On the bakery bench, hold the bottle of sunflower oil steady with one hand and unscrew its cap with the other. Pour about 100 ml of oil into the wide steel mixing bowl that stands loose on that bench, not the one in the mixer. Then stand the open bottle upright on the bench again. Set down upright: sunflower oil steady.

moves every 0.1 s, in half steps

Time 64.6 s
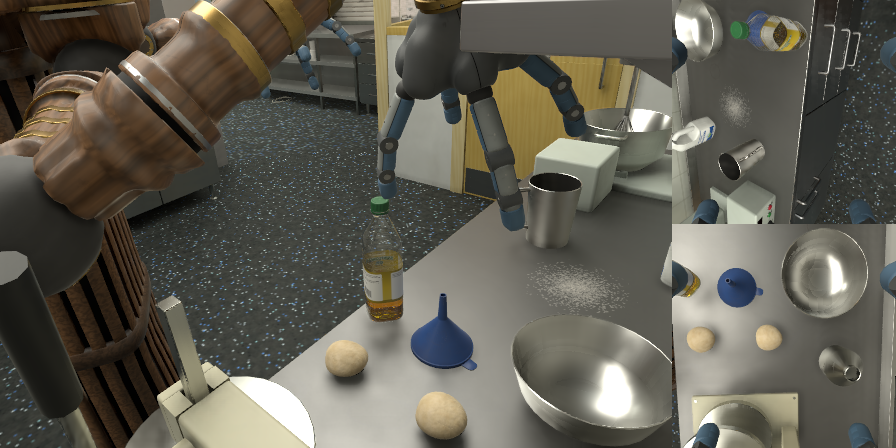C528 R536548378526594521506520402195t500390679i609500679m500609679r391500679e436535327 L480545518534584459406530484195t500610679i610500679m500390679r390500679e434525641

R496498502 L496498502
Re496486498
Re486464494
R496496502e478448492 L496500502
Re476444494
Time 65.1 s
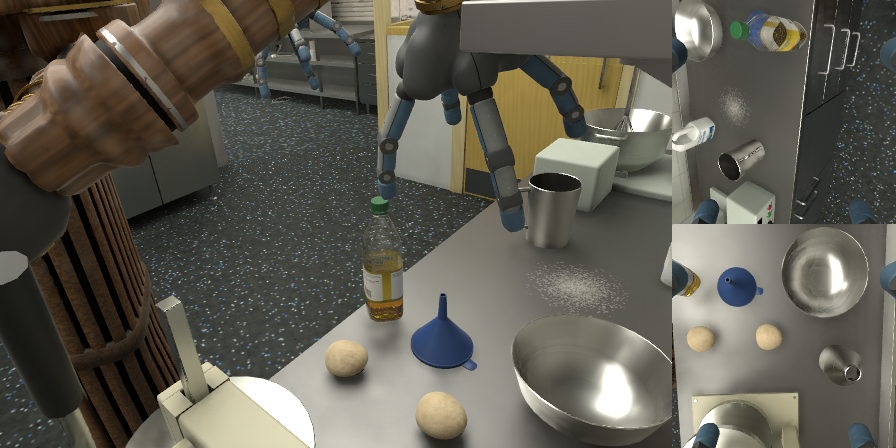C528 R536548378526594521506520402195t500390679i609500679m500609679r391500679e432528326 L480545518534584459406530484195t500610679i610500679m500390679r390500679e434525640

Re478446496
Re480450498
Re480446500
Re482448502
hold
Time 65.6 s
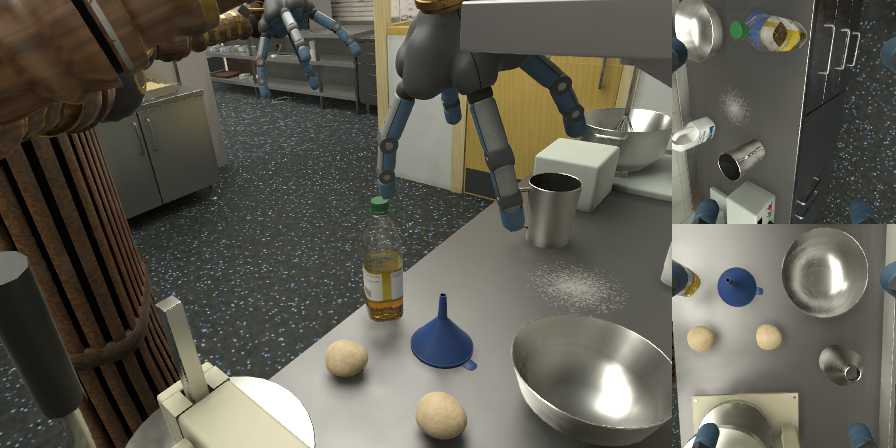C528 R536548378526594521506520402195t500390679i609500679m500609679r391500679e425513325 L480545518534584459406530484195t500610679i610500679m500390679r390500679e434525640

hold
hold
hold
R492502514t500505500i495500500m500495500r505500500 L504518496494496506500t500494500i494500500m500506500r506500500
R488504530498498500500t500511500i489500500m500489500r511500500e508494502 L514542490486494512500t500489500i489500500m500511500r511500500
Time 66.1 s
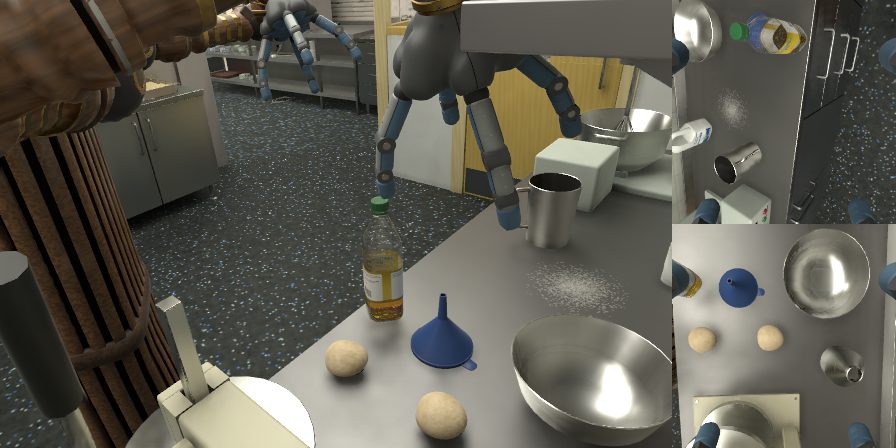C528 R535549380526594521506520402193t500393679i606500679m500606679r394500679e425512325 L481548517532584457405527481193t500606679i606500679m500394679r394500679e434527640

R486504544496498502500t500511500i489500500m500489500r511500500e512484504 L522564486480490518500t500489500i488500500m500512500r512500500
R482502556496498504500t500509500i489500500m500489500r511500500 L528578484474488524500t500491500i489500500m500511500r511500500
R480496564494496506500t500506500i489500500m500489500r511500500 L532588480470486526500t500494500i496500500m500504500r504500500
R478488570494494506500t500505500i489500500m500489500r511500500 L532592478470484528500t500495500i496500500m500504500r504500500
R476484570494494506500t500506500i489500500m500489500r511500500e538464516 L532592476470484528500t500498502i488500502m500512502r512500502
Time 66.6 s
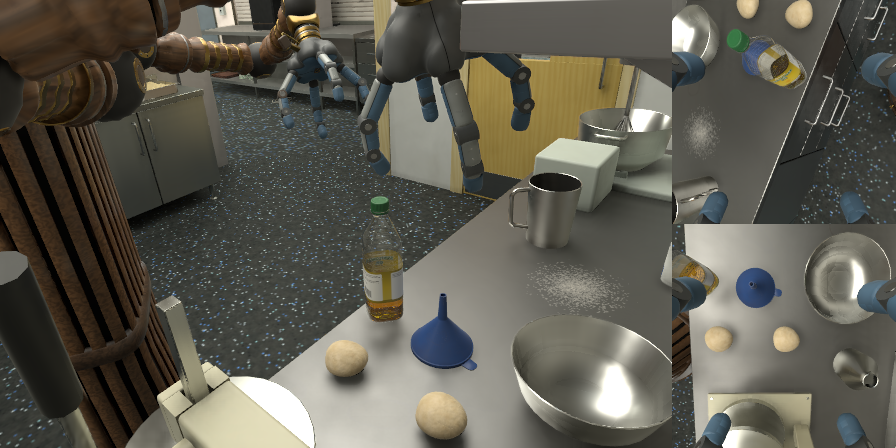C528 R530548397521596516509515402162t500407679i588500679m500588679r412500679e431506327 L490571510519577439406496466167t500593679i594500679m500406679r406500679e431555638

R476486570494494506500t500507500i489500500m500489500r511500500e538460518 L530592476470486526500t500504500i499500500m500501500r501500500
R476490570494494506500t500508500i490500500m500490500r510500500 L530594476470486526500t500499499i500500499m500500499r500500499
R476496572494494508500t500508500i496500500m500496500r504500500 L532596478470484528500t500488500i485500500m500515500r515500500
R478506572494494508500t500508500i497500500m500497500r503500500 L534594478472484528500t500498499i502500499m500498499r498500499
R478516572494492506500t500499500i496500500m500496500r504500500e550478524 L532594476472484526500t500501500
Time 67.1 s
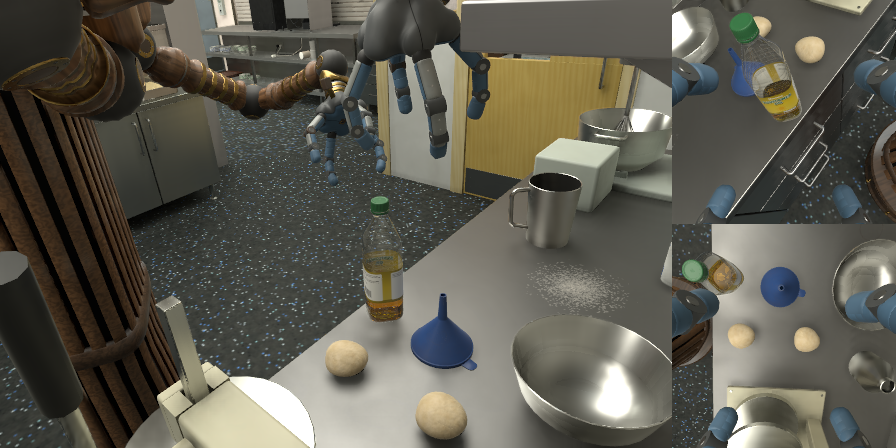C528 R524548416514598511514509401140t500419679i578500679m500578679r422500679e442497333 L499597503510560421417461460154t500589679i585500680m500415680r415500680e422585629

R476526570494492506500t500510500i478500498m500478498r522500498 L532594476470484526500t500505499i510500499m500490499r490500499
R474534570496494508500t500502500i499500500m500499500r501500500 L530594474470484526500e462592438
R476544572496494508500t500508500i495500500m500495500r505500500 L524592466472488522500e464586432
R478552572494494506500t500499499i511500500m500511500r489500500 L518590458472490516500
R478560570494494506500 L514582454474494506500
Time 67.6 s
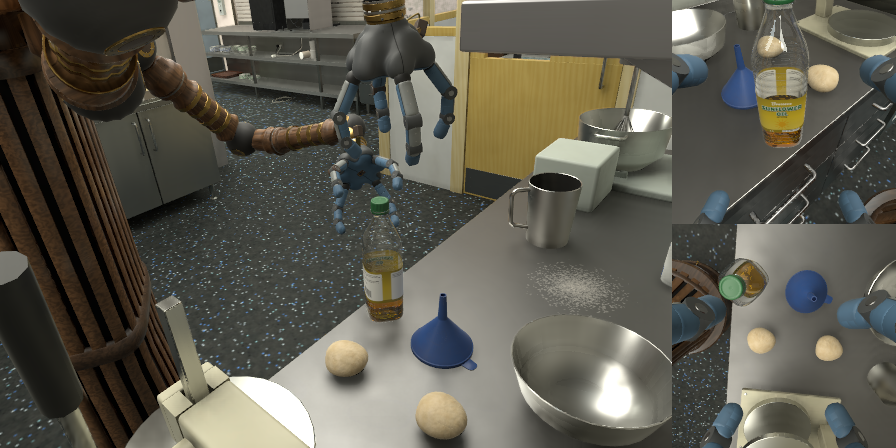C528 R518561435507600505519504402129t500424679i573500679m500573679r428500679e457494341 L507622492509537407432434468164t500592679i592500679m500408679r408500679e412609611

R478562570496494506500 L506568454478498500500
R478562570496494506500i503500500m500503500r497500500e572510546 L502548464484498498500
R478558568496494506500 L500532476490498498500
R480544558496496506500 L498516490
R482530546498496504500
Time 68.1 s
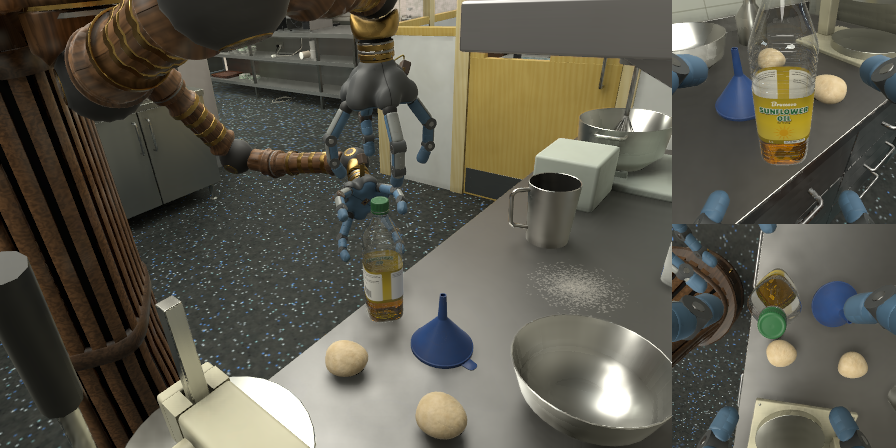C528 R513577452501600500524500403135t500422678i577500679m500577679r423500679e475497353 L508632485510526404431432475164t500592679i592500679m500408679r408500679e408619599

R486518534498498502500
R488510526
R492504514
hold
hold
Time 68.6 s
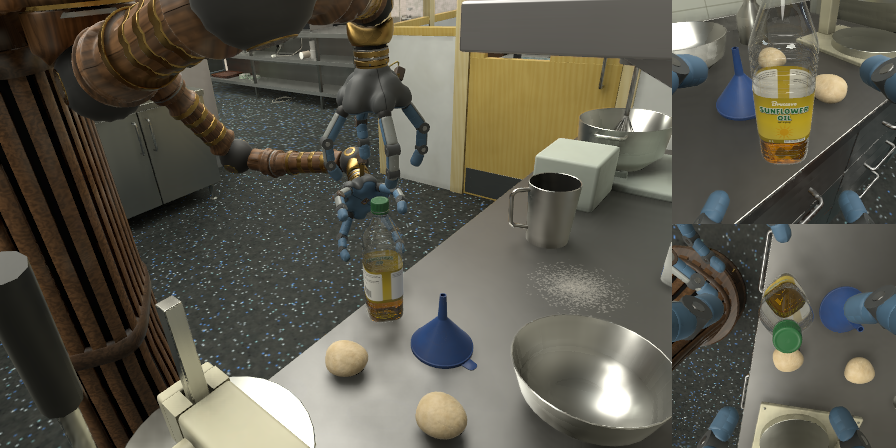C528 R511579456501600500524500403135t500422678i577500679m500577679r423500679e480498358 L508632485510526404431432474164t500592679i592500679m500408679r408500679e408619599

hold
hold
R496496504500498500500 L496496504
hold
R496496504500500500500
L496498500
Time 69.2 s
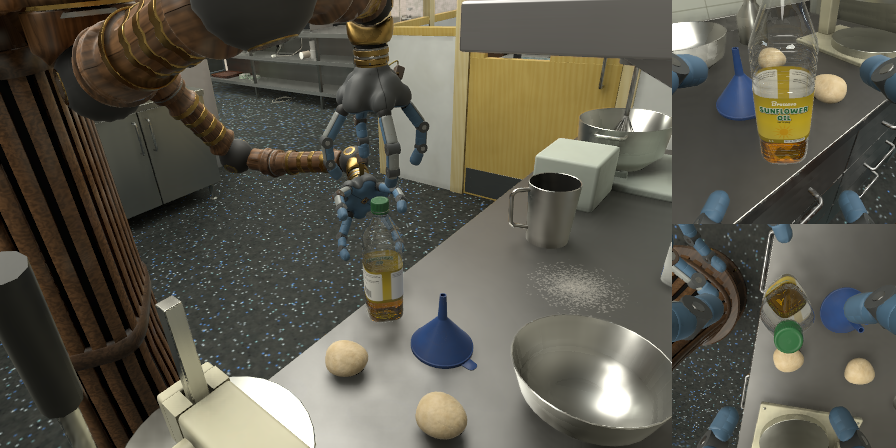C528 R511579457500600500525500403135t500422678i577500679m500577679r423500679e481498358 L508632485510526404431432474164t500592679i592500679m500408679r408500679e408619599

hold
hold
R496512500t500506500i494500500m500494500r506500500 L498502484t500497500i499500500m500501500r501500500
R498528498t500512500i489500500m500489500r511500500 L500506464t500491501i491500501m500509501r509500501
R498540496t500513500i488500500m500488500r512500500e508520502 L502510448500498500500t500496500i498500500m500502500r502500500
R500542494t500512500i488500500m500488500r512500500e506518500 L504514438t500497500i495500500m500505500r505500500
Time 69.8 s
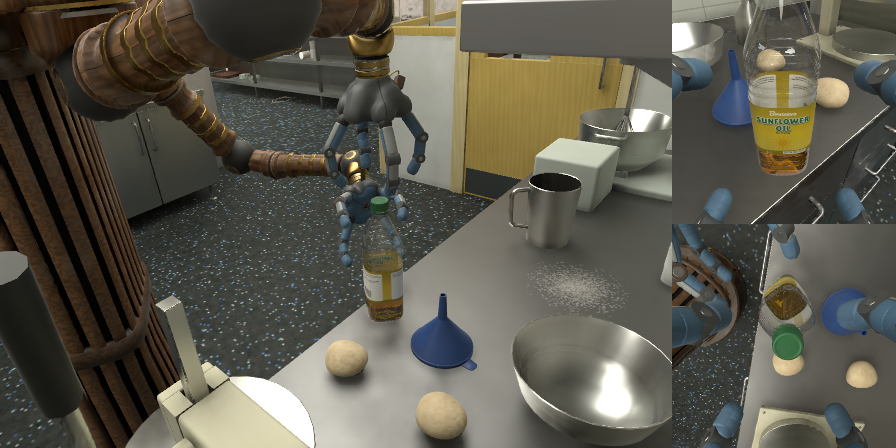C528 R511585456500600500525500403116t500433678i568500679m500568679r432500679e481500357 L509633478510526404432432474153t500586679i587500679m500413679r413500679e411620596

R498538496t500511500i488500500m500488500r512500500 L504514436i496500500m500504500r504500500
R498534498t500511500i488500500m500488500r512500500 L504512440t500497500i496500500m500504500r504500500
R496528500t500511500i488500500m500488500r512500500 L502514446t500498500i496500500m500504500r504500500
R496524502t500511500i488500500m500488500r512500500 L502512450t500495500i496500500m500504500r504500500
R498522502t500511500i488500500m500488500r512500500 L502510460t500498500i496500500m500504500r504500500
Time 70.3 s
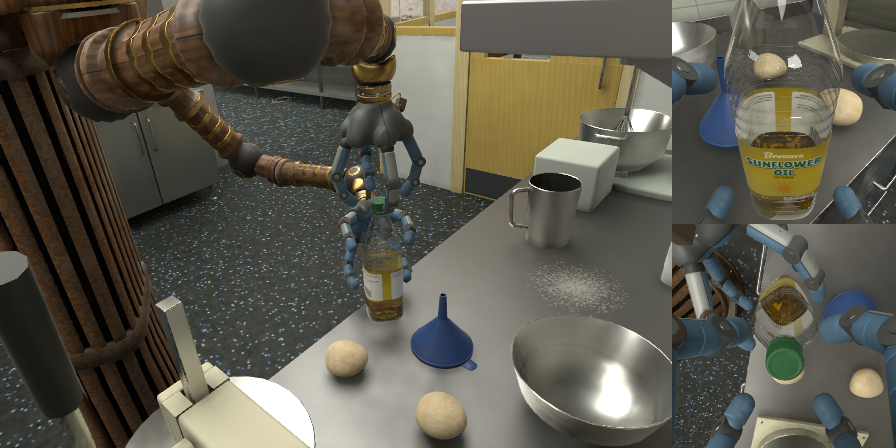C528 R511594455500600500525500403082t500450679i551500679m500551679r449500679e482506357 L511638461510526404432432474146t500583679i583500679m500417679r417500679e418620588

R498518502t500511500i488500500m500488500r512500500 L500506470t500497500i495500500m500505500r505500500
R496510502t500511500i488500500m500488500r512500500 L498502486t500498500i496500500m500504500r504500500
Rt500501500i497500499m500497499r503500499 Lt500497500
Rt500508497i487500495m500487495r513500495 L496498502t500497500
Rt500503500i496500500m500496500r504500500 Lt500499500i496500500m500504500r504500500
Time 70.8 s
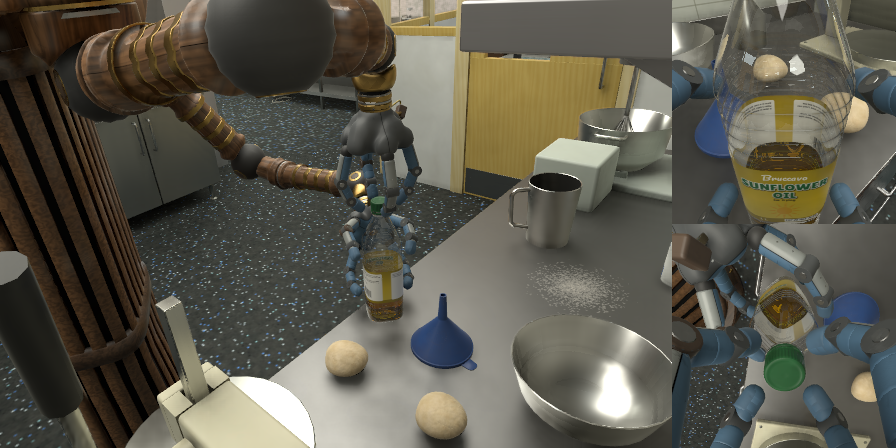C528 R511597455500600500525500403057t500461678i537500678m500537678r463500678e483508357 L511639457511526404432432474137t500579679i578500679m500422679r422500679e419620586

Rt500505498i493500498m500493498r507500498 Lt500492500i485500499m500515499r515500499
Rt500509497i487500495m500487495r513500495 Lt500497500i496500500m500504500r504500500
Rt500500501i501500501m500501501r499500501 Lt500493500i494500500m500506500r506500500
Rt500502500i496500499m500496499r504500499 Lt500490500i493500500m500507500r507500500
Rt500507497i488500495m500489495r511500495 Lt500489500i488500500m500512500r512500500
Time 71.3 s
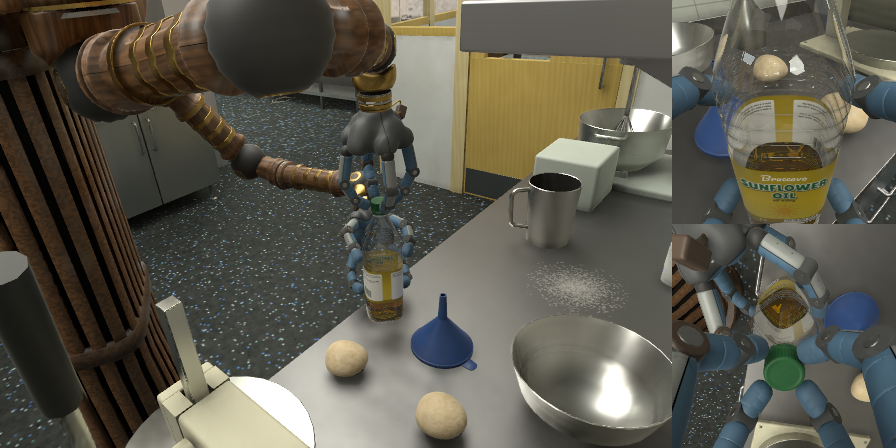C528 R512597455500600500525500403042t500468677i529500676m500529676r471500676e483508357 L511639456511526404432432474119t500570679i568500679m500432679r432500679e419620586

Rt500514493i479500490m500479490r521500490 Lt500488500i488500500m500512500r512500500
Rt500495503i508500504m500508504r492500504 Lt500497499i496501499m500505499r505499499
Rt500491505i511501505m500512506r489501505 Lt500489498i485501497m499516497r516499497
Rt500490505i513501505m500514506r487501505 Lt500481496i473502493m498527493r527498493
Rt500496501i506500502m500507502r493500502 Lt500479495i469502492m497531492r531498492
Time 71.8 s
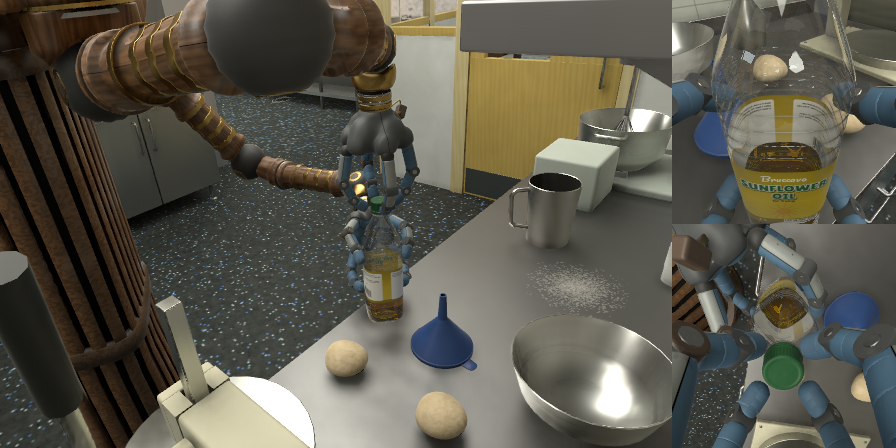C528 R511597455500600500525500403050t500465679i534500679m500534679r466500679e483508357 L511639456511526404432432474106t500564679i563498678m503438679r438502678e419620586

Rt500501500i501500500m500501500r499500500 Lt500480495i470504492r528496492
Ri498500499m500498499r502500499 Li472507493m494528493r527494493
Li473508493r526493493
Li473509493r526492493
Rt500502500i497500500m500497500r503500500
R498496506t500504498i496500498m500495498r504500498
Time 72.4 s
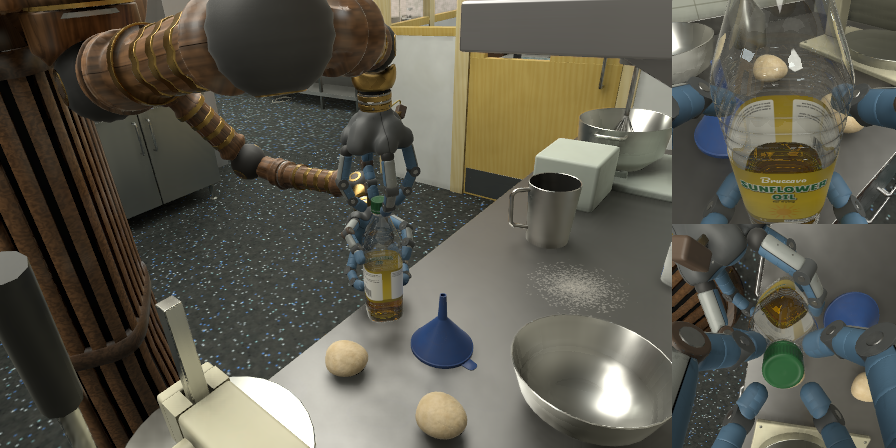C528 R511597455500600500525500403049t500466679i535500679m500535679r465500679e483508357 L511639456511526404432432474103t500563678i561496678m503439678r440504678e419620586

R498496508t500509497i489500496m500488495r511500496 Li473511493m492527493r526490493
R498496506t500505500i496500500m500495500r504500500
Rt500508502i493500502m500493502r507500502
Rt500499501i493500502m500505502r507500502 Li473512493m491527493r526489493
Rt500504497i494500497m500494496r506500497 Li473513493r526488493
